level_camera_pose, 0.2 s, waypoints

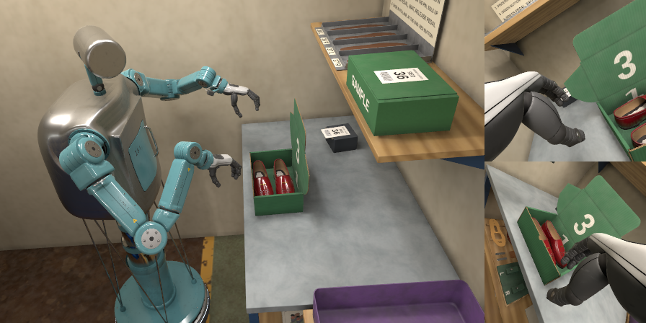R -128 858 1056, 9 99 5, 83 -11 55, 51, tips 15 13 124, 21 80 125, 4 80 125. L -40 791 1417, 32 92 -22, -95 29 -14, 59, tips 15 -10 125, 21 -84 126, 4 -84 125. Base. Camera 1901, -5 60 80, 100 8 0
R468714514509599505583489555051t500500500i500500500m500500500 L490698604532592478405529486059t500500500i500500500m500500500 B500500500

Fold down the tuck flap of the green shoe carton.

R468715514510599505583489555051i500500499 L490698604532592477405529486060m500499500 B499496543
